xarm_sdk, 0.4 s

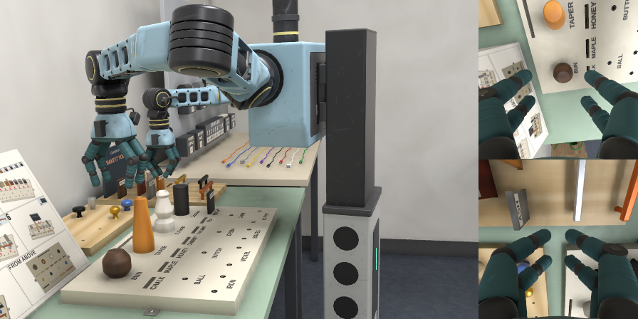R 478 -108 914, -1 0 -100, -99 -17 1, 15, tips 19 -16 131, 19 16 131, -19 16 131, -19 -16 131. L 303 362 1013, 0 0 -100, -100 0 0, 60, tips 18 38 131, 19 -38 131, -19 -38 131, -19 38 131. Base. Camera -294 1181 1238, 37 -91 -19, -93 -37 -4
right.set_servo_cartesian([478.3, -107.6, 913.8, 179.3, 0.3, -80.5])
right.set_gripper_position(117)
right.move_thumb(18.8, -15.8, 130.9)
right.move_index(18.6, 15.8, 130.8)
right.move_middle(-18.6, 15.5, 130.7)
right.move_ring(-18.6, -16.0, 130.9)
left.set_servo_cartesian([302.9, 361.8, 1013.2, 179.8, -0.2, -89.8])
left.set_gripper_position(457)
left.move_thumb(18.4, 38.1, 131.1)
left.move_index(18.6, -38.2, 130.8)
left.move_middle(-18.6, -38.2, 130.9)
left.move_ring(-18.6, 37.9, 130.7)
base.move(0.0, 0.0, 0.0)

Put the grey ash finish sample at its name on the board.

right.set_servo_cartesian([539.5, -135.1, 909.3, 180.0, 0.0, -80.5])
right.set_gripper_position(118)
right.move_thumb(18.8, -15.3, 131.1)
right.move_index(18.6, 15.4, 130.7)
right.move_middle(-18.6, 15.4, 130.7)
right.move_ring(-18.6, -16.1, 130.8)
left.set_servo_cartesian([302.7, 362.0, 1013.1, 179.8, -0.2, -89.8])
left.move_thumb(18.3, 38.1, 131.0)
left.move_index(18.6, -38.8, 130.8)
left.move_middle(-18.6, -38.4, 130.9)
left.move_ring(-18.6, 38.2, 130.7)
base.move(-0.1, 0.1, 0.0)
